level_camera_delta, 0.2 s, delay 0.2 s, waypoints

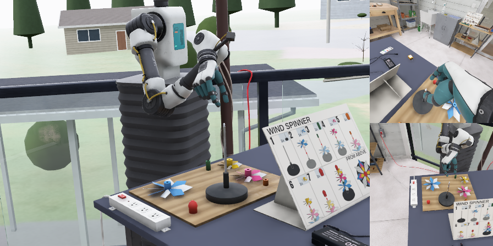R 98 274 1382, 40 89 -22, -53 3 -85, 25, tips 15 19 124, 16 74 125, 6 44 74, -10 40 66, -22 39 59. Base. Camera 595, -1 24 97, 100 6 0

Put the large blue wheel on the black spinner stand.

R448512516495498497500t500500500i500500500m500500500r500500499l500500499 B500500500
